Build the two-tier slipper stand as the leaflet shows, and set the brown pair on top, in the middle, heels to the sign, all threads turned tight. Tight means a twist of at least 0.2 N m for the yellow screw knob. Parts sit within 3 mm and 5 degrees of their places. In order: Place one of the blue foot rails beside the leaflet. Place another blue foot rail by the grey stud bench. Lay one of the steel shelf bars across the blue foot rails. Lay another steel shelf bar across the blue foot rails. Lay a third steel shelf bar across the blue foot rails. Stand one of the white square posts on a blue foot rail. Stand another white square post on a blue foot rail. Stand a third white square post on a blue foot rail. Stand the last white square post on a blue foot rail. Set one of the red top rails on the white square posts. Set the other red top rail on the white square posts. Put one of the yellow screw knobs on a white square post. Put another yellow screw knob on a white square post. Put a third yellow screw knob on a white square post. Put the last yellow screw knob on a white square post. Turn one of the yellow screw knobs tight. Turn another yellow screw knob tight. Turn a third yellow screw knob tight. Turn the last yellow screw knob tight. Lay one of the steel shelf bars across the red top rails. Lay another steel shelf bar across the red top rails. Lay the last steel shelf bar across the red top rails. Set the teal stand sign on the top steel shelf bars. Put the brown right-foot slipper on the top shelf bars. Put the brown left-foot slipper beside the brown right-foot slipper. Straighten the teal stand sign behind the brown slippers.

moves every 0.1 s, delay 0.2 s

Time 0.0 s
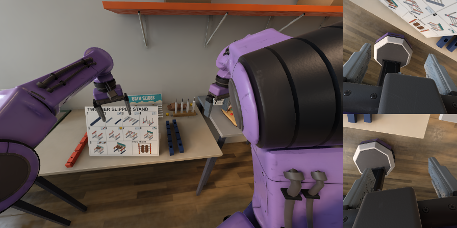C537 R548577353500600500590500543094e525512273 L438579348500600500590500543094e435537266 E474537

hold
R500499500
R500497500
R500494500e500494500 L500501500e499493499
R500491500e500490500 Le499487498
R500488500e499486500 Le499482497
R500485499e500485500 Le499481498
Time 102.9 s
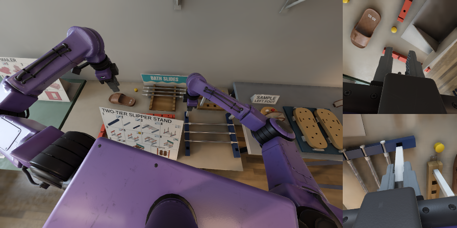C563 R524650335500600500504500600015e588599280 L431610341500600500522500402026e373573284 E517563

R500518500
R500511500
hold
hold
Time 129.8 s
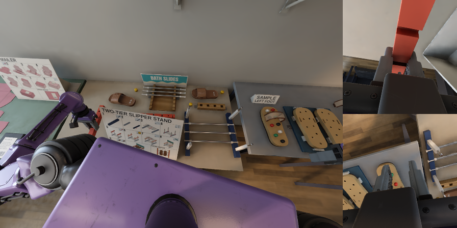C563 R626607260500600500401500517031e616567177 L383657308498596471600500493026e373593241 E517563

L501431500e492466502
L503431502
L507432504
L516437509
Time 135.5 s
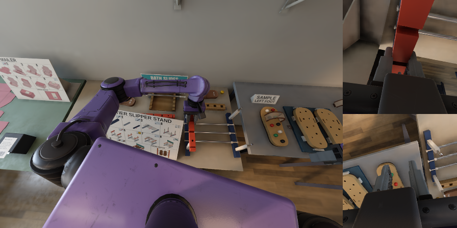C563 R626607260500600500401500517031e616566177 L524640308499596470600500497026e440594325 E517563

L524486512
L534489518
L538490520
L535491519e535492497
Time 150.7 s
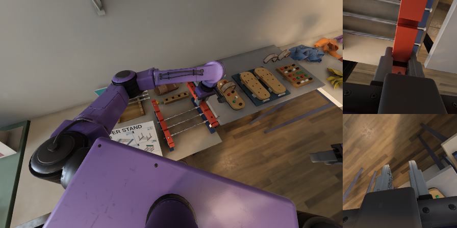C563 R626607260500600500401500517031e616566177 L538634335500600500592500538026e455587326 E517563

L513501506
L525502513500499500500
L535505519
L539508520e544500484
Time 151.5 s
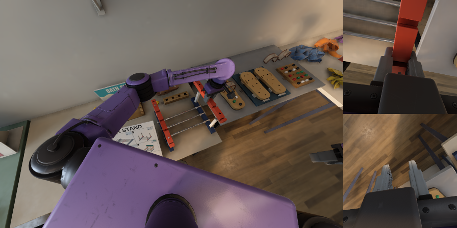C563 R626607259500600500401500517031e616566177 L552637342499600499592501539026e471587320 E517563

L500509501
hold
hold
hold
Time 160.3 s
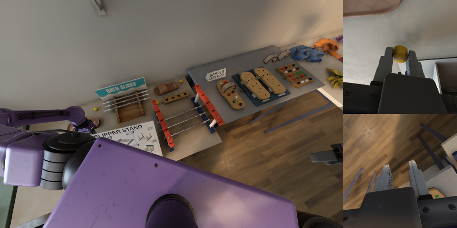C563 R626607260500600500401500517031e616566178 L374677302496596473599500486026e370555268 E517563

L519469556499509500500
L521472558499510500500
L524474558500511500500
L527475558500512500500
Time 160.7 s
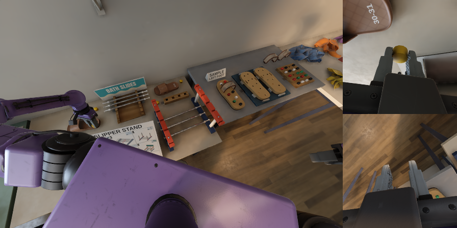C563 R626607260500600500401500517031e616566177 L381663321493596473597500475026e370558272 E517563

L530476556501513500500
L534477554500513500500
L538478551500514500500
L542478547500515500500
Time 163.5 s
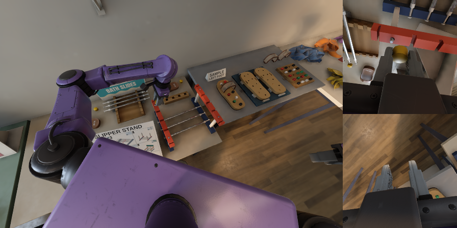C563 R626607260500600500401500517031e616566177 L478631334474596489539500408026e410583322 E517563

L484517510
L486521508
L492521505
L498518501e497514495
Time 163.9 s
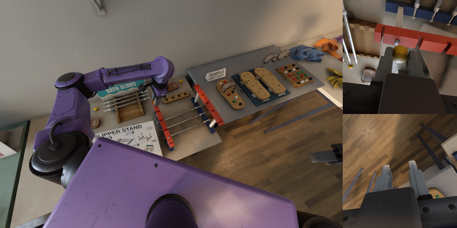C563 R626607260500600500401500517031e616566177 L474636337474596489539500408026e407585320 E517563

L500512500
hold
L500502500
hold
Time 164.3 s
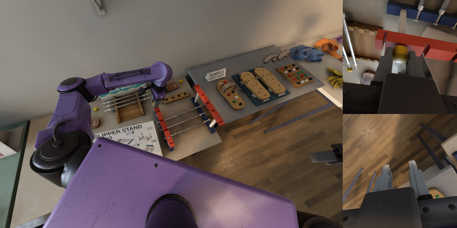C563 R626607260500600500401500517031e616566177 L473641337474596489539500408026e407589319 E517563

hold
hold
L500502500500500500514
hold
hold
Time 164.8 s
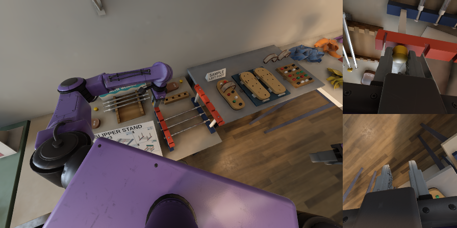C563 R626607260500600500401500517031e616566178 L474641337474596489539500408026e407589319 E517563

hold
L501494500
L503484501500501500500
L494478504500504500500
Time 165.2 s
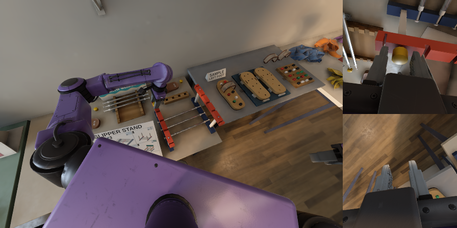C563 R626607260500600500401500517031e616566177 L474641337474596489539500408040e407589319 E517563

L474479506500508500500
L454486507500512500500e463493479
L440494507500514500500e455498469
L434501507500515500500e454499463
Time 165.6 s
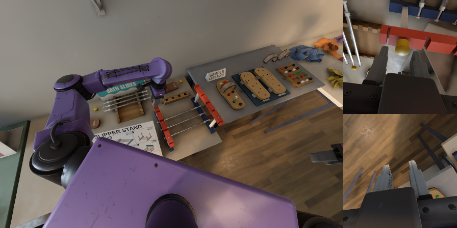C563 R626607259500600500401500517031e616566177 L467634339474596491532500405040e401584317 E517563

L433506507500515500500e455495459
L434509507500515501506e457490457
L435510506500515501500e461484456
L435512506500516501500
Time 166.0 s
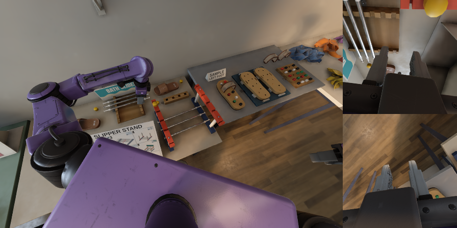C563 R626607260500600500401500517031e617566177 L445635341473596496515500401041e386583303 E517563

L435513507500516500500
L435515507500516500500
L435516507500516500500
L436517507500516501500
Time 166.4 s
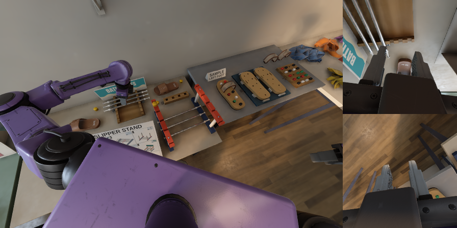C563 R626607260500600500401500517031e616566178 L425639343473596500499500400046e375574289 E517563

L437518507501516500500
L437520507501516500500e494475475
L438522507500516500500
L439524507500516500500
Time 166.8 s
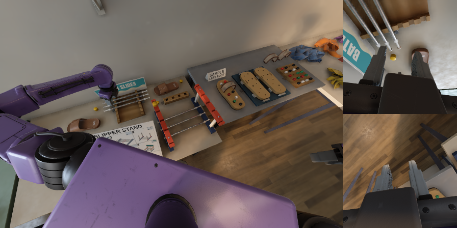C563 R626607260500600500401500517031e616566177 L403645346473596505480500402046e370565277 E517563

L440526508500516500500
L441528508501516500500
L443532508501516500500
L447536509501516500500
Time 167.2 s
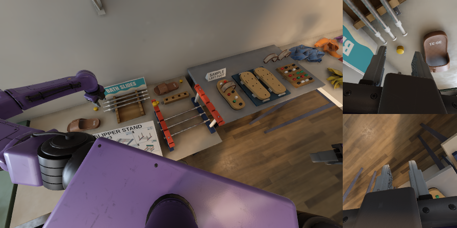C563 R626607260500600500401500517031e616566177 L382654348475596510462500407046e370562273 E517563

L452541509500516501500
L462543510500514501500
L473543509500510500500
L485534507501507500500
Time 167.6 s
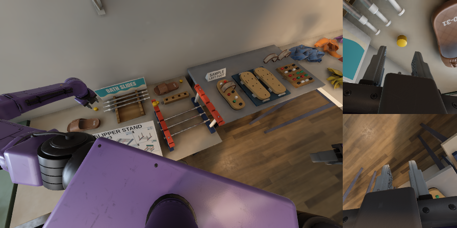C563 R626607260500600500401500517031e616566178 L364666351477596515446500416046e370566276 E517563

L494520504
hold
hold
hold
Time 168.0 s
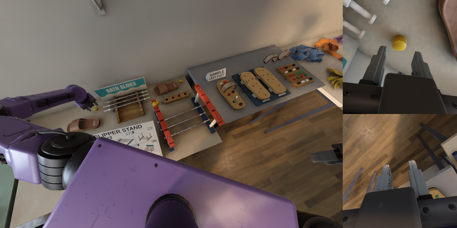C563 R626607259500600500401500517031e617566177 L358677353478596517439500421046e371570279 E517563

hold
hold
hold
hold
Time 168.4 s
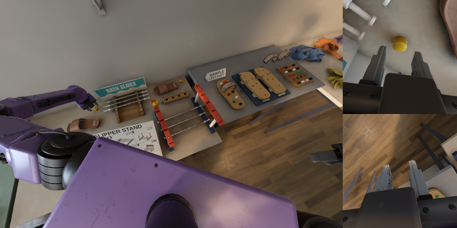C563 R626607260500600500401500517031e616566177 L358677353478596517439500421046e371570280 E517563

Le500498502
hold
hold
hold
hold
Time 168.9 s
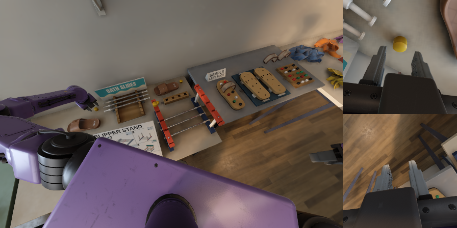C563 R626608260500600500401500517031e616567177 L358678353478596517439500421046e371571280 E517563

L500500500
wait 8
L501508500
L501516501
L500521502
L498519502
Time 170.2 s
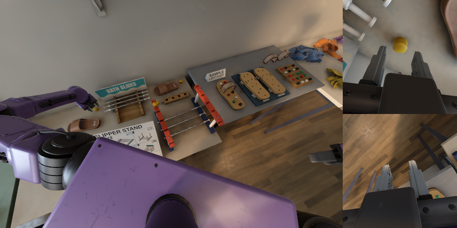C563 R626608260500600500401500517031e616567177 L359681354478596517439500421046e372572281 E517563

L497512502
L498506501
hold
hold
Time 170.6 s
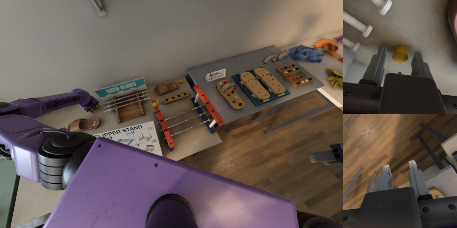C563 R626607260500600500401500517031e616567177 L358686354478596517439500421046e373575283 E517563

hold
hold
L500500500500500500466
hold
hold
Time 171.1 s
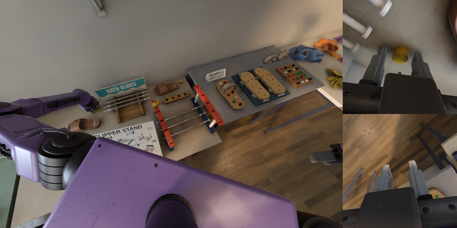C563 R626608260500600500401500517031e616567177 L358686354478596517439500421038e373575283 E517563

hold
L500493500500499500500
L501483500
L508469500500496500500
L519457500500494500500
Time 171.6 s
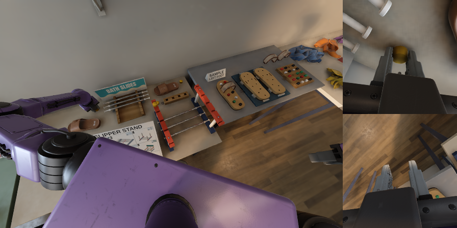C563 R626608259500600500401500517031e616566177 L358684354478596517440500420026e372574283 E517563

L531451501500491500500
L540450501499490500500
L547452501499489500500
L551455500499489500500
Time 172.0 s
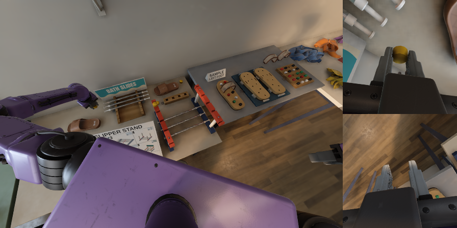C563 R626608260500600500401500517031e616567177 L365670354477596516446500416026e371568278 E517563

L554457498500489500500
L556459496500489500500
L557461495500488500500
L558462493499488500500
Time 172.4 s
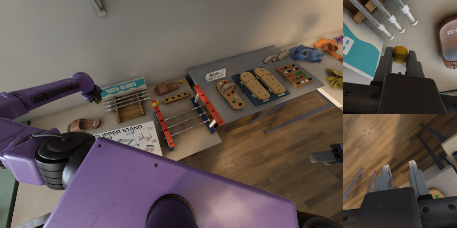C563 R626608260500600500401500517031e616566177 L382655354475596512457500410026e370566276 E517563

L559464491499489500500
L559465489499489500500
L559466487500489499500
L559467484500489499500
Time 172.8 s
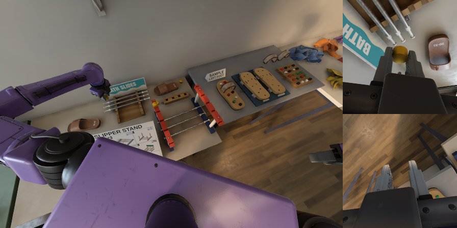C563 R626608260500600500401500517031e616567177 L402642352473596509470500405026e371568280 E517563

L560469481499489500500
L560470479499489500500e517518532
L560471477499489500500e519519535
L559473475499489500500
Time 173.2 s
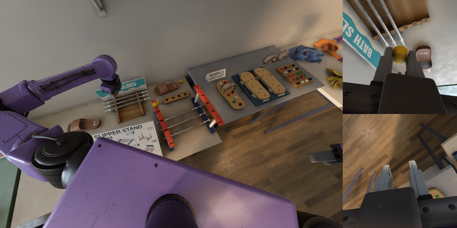C563 R626608260500600500401500517031e616567177 L422631346473596505482500402026e375573289 E517563

L558475472500489500500
L558476469500489500500
L558478466500489500500e532488540
L557480463499489500500e534479539
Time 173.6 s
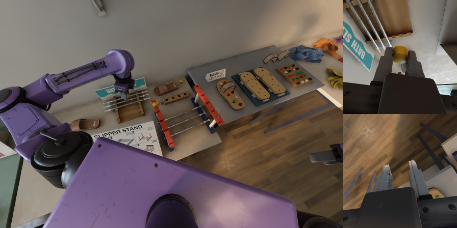C563 R626608260500600500401500517031e616567177 L442621337472596502496500400026e383577301 E517563

Re500499501 L555483460499488500500e537471536
L554486458499488500500
L552490455499488500500
L551494453499489499500
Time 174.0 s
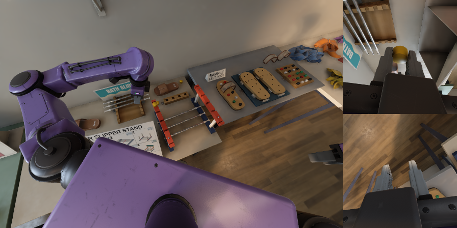C563 R626608259500600500401500517031e616567177 L461615325472596498509501400026e395569314 E517563

L550501451499489499500e550489526
L548509450499489499500e552499524
L543521452499489499500e552508520
L538533456499489499500e548518516
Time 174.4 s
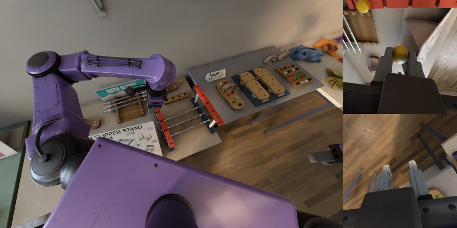C563 R626608260500600500401500517031e616567177 L478613309472596495522501402026e412564324 E517563

Re500502499 L528542465499489499500e537528511
L518545477499490499500e523535505
L510537487499493499500
L504523494
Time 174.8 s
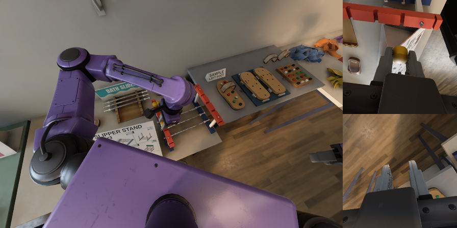C563 R626607260500600500401500517031e616567178 L490624295473596491534501406026e426570328 E517563

hold
hold
hold
hold
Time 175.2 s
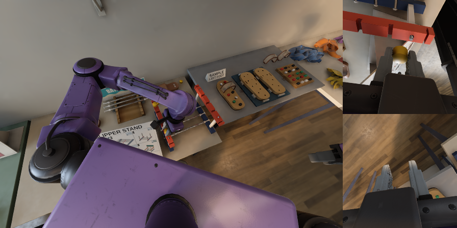C563 R626608260500600500401500517031e616567177 L492632293474596489538500408026e427576328 E517563

L504508492
L508515485500499500500
L508521485
L505522490
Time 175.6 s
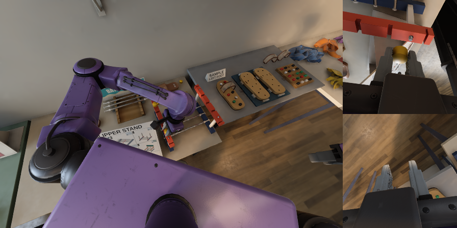C563 R626608259500600500401500517031e617567177 L493634291474596489539500408026e430577328 E517563

L502519496e502517498
L500515499
L499509500
hold
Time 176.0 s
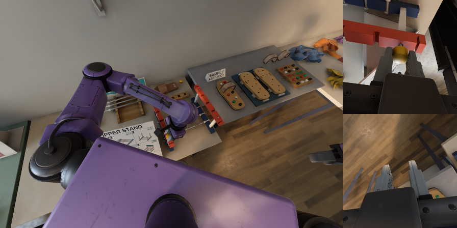C563 R626607260500600500401500517031e616567177 L494640289474596489539500408026e431582328 E517563

hold
hold
hold
hold
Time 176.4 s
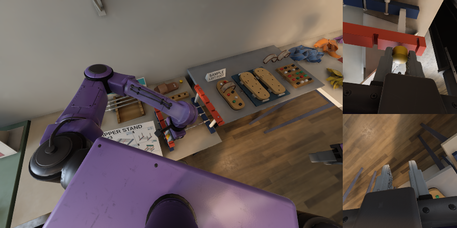C563 R626607260500600500401500517031e616567178 L494640289474596489539500408026e432582329 E517563

L499499500
L499492501
L497485506
L495479510
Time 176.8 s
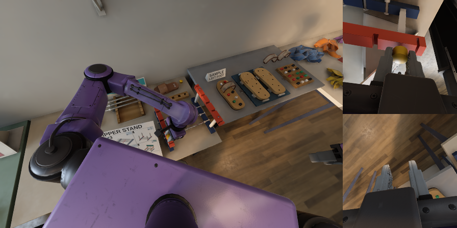C563 R626607260500600500401500517031e616567177 L494640289474596489539500408026e432581328 E517563

L493479512e487485500
L493482511500501500500e489489499
L496489508
L498495504
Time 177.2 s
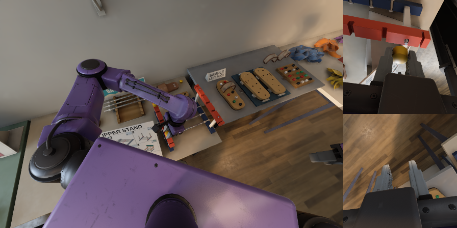C563 R626608260500600500401500517031e616567178 L492633292474596489539500408026e428576328 E517563

hold
hold
hold
hold
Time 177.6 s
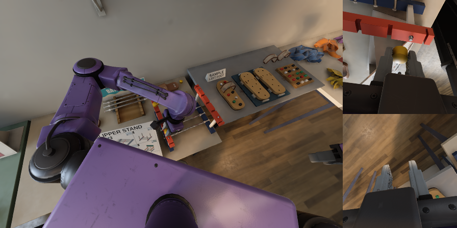C563 R626608260500600500401500517031e616567177 L492632293474596489538500408026e427576328 E517563

L504507493
L508515486
L508521486
L506522491e508518499
L502519496e502517498
